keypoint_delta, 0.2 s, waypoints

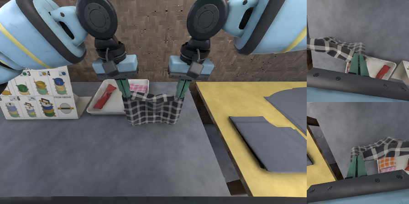R 94 238 272, -7 100 0, -100 -7 0, 2. L -95 236 274, 8 100 0, -100 8 0, 2. Base. Head 0 46. Camera 1305, 0 72 70, 100 0 0

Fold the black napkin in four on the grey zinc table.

R500485512504500500495499500 L500485512495500500504500500 B500500500
